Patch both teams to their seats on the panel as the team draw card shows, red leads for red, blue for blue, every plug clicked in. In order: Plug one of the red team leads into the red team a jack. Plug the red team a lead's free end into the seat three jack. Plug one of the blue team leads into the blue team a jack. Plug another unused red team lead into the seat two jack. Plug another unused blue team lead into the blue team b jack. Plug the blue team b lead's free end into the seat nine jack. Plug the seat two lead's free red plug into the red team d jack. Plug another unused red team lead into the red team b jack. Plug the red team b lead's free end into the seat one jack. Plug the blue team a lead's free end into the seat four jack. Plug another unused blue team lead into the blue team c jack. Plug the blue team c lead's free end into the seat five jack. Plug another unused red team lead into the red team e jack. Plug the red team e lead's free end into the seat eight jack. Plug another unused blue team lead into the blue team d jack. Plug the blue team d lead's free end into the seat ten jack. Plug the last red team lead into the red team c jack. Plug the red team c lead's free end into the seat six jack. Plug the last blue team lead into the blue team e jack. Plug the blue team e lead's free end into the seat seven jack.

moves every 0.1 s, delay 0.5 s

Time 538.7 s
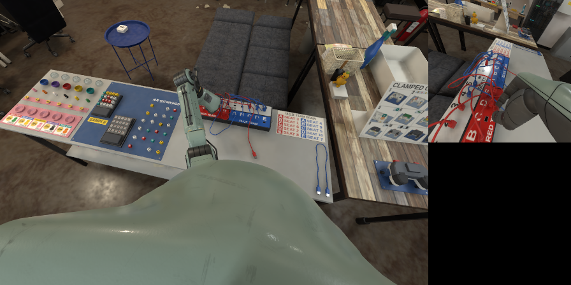C562 R495684403493594534591520464002t519541648i522570650m508554575r487551567e487642308

R497514512
R497515511t501510498i501490497m500500499r500500499
R498514507t502512497i502488497
R499511503t502514496i503486495
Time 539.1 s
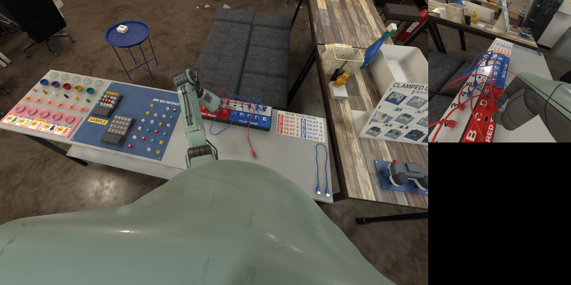C562 R495684403492594534591520464002t519541648i521570650m508554577r487551568e487642308

R499507501t501512497i502487496
R500505501t501509498i501491497
R502504502
R503503502t501510497i501490497
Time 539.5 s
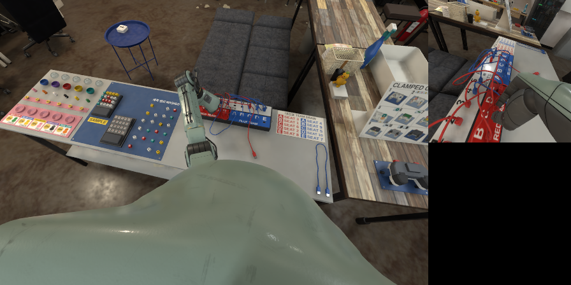C562 R494691408492594534591520465002t519541648i521570650m508554577r487551568e487640311

R504502502501500499500t501512496i502488496
R503503502502500497500t501514496i502486496
R499502500504501491500t502516495i503485494
R496503497506503486500t502517495i503483494
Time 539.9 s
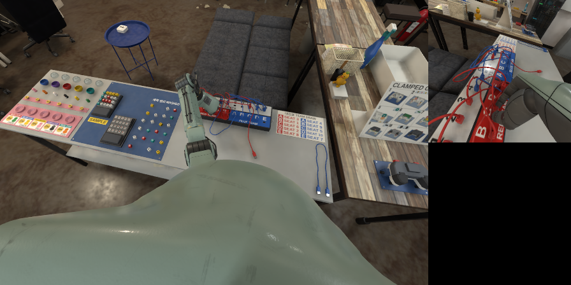C562 R494694409492593535591520465002t519541649i522569650m508554576r487551567e487639312

R493504496509504485500t502519494i503481493
R493504495511505486500
R494506493512504489500t502519494
R495508492513500493500
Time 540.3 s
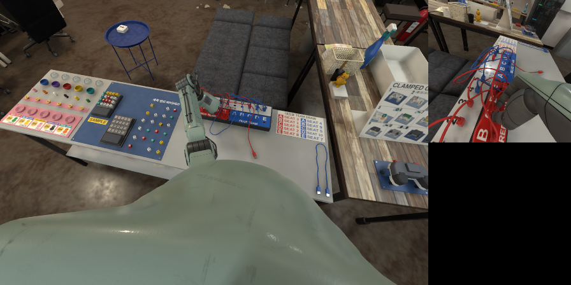C562 R495695410494593536592519465002t519541649i521569650m508554576r487551567e487639312

R497509492512493496500
R500510493511488498500
R501510496507486499500
R501506499502487499500
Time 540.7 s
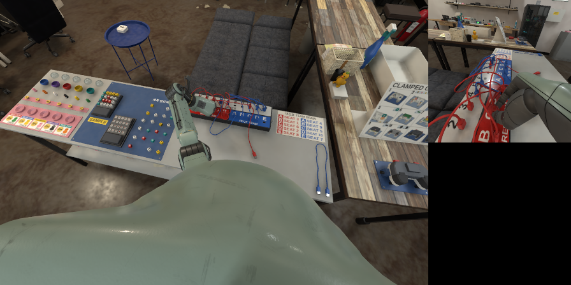C562 R493695409516586548592504461001t519541649i522569650m508554576r487551567e481641309

R499505500500494500500
R497505501500502500500
R495505501499505500500
R494505501499504500500
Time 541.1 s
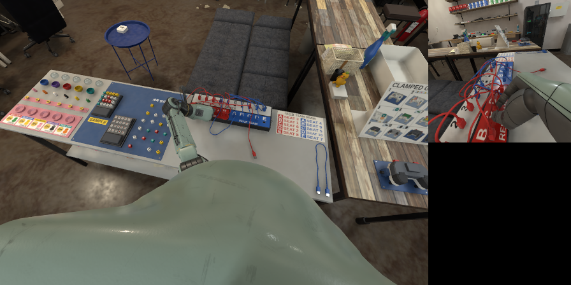C562 R492696407517575564595504470001t520541649i521569651m508554576r487551567e482649296

R495504501499502501500
R497504500499501501500
hold
hold
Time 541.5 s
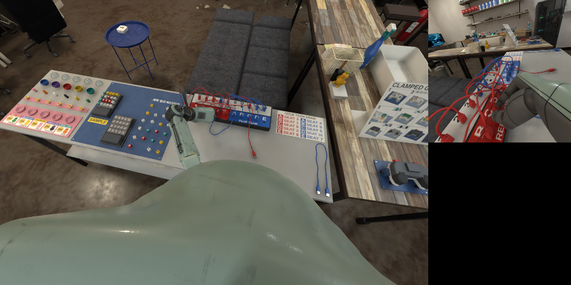C562 R492697407512573568597504478001t521541649i521569651m508554576r487551567e484652292

R500505503496502501500t503528489i506472487m500500501r500500501
R502506504494505501500t504536484i507464482
R501507503497504499500t504537483i507463481
R499509501500501498500m500500499r500500499
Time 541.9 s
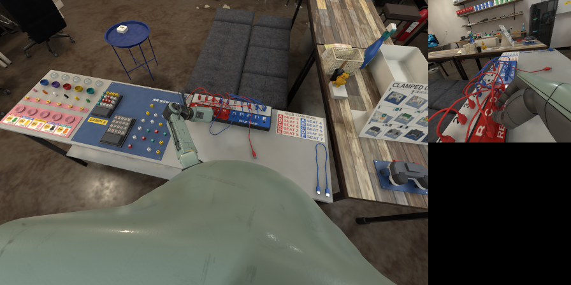C562 R491697407516573567596504473001t520542649i521569651m508554576r487551567e482651294

R501509501498500500500t505537483i507464481
R503509502495500504500
hold
hold
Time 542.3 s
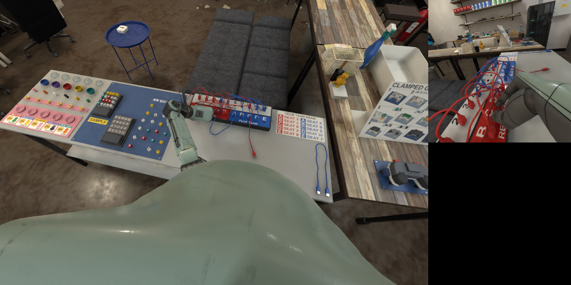C562 R492697407518575563595503470000t520542649i522568650m508554576r487551568e482649298

hold
R501507501t502520493i503481492
R500505501t500501500i500499500
R500503501498499500500t500499500i500501500
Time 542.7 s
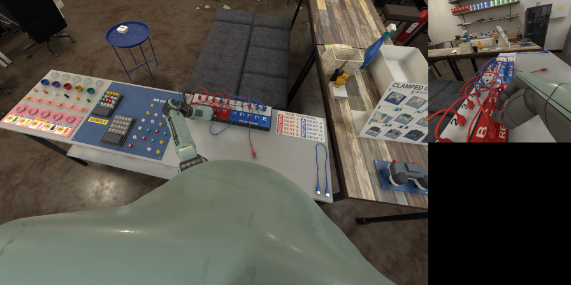C562 R492697408518576562595503468000t520542648i522568650m508554576r487551567e481648300

R500501500499498500500
R500499500501498499500t500500499i500500499
R501498500502497498500t500500499i500500499
R501495500503496497500t500496500i499504500m500500501r500500501
R501491500503495497500i499505500m500500502r500498506
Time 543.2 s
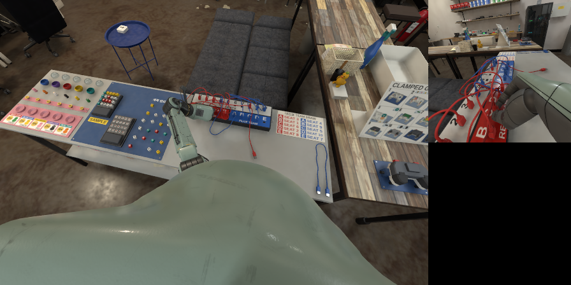C562 R492697407517577561595504468001t520542649i522569650m508554576r487551567e482648299

R500489499i499505500m500499509
R500490499501499499500t500499500i499502500m500499506r500499506
R500493500t500501500m500499509r500499507
Ri500499500m500500506r500499506
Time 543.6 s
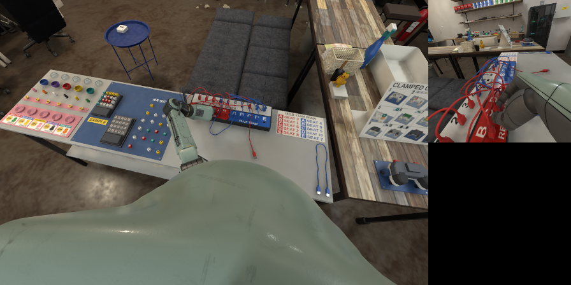C562 R492697407516576563596502473004t519539648i522571650m508554576r487551567e483650296

Rm500500506
Rr500500502
Rt500502500i500498500
Rt500505500i500495500
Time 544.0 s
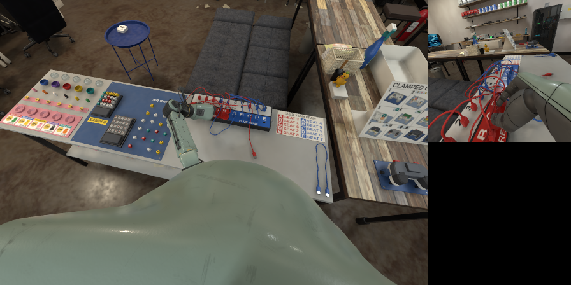C562 R492692407516574565597500477010t519536649i521576650m508553583r487549574e483651294

R500500501
Rt500505500i501494500
Rt501504499i501495499
Rt502518494i503481493m500500498r500500498
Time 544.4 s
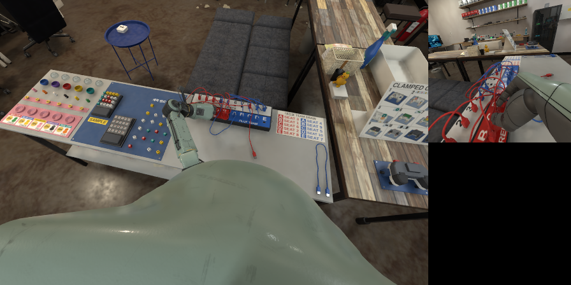C562 R492692407516574565597500477008t519537649i521576650m508552589r487548579e483651294

Rt500502500i500499500m500500501r500500501
Rt501509497i502490497m500500499r500500499
Rt502521491i504478490m500500496r500500497
Rt503529487i506470486m500500496
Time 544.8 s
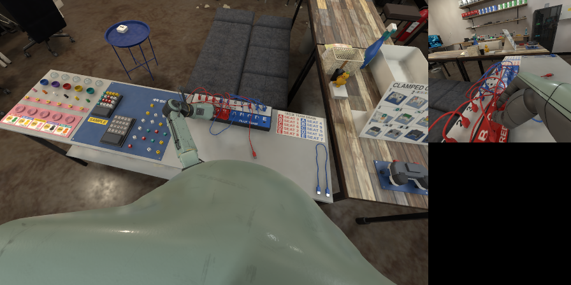C562 R492692407516574565597500476000t520542649i521570650m508553589r487549580e483651294

Rt502524490i504475489m500500496r500500496
Rt501519493i502480492m500500496r500500497
Rt501514496i502486495r500500497
R500503500t500507498i501493498m500500496r500500497
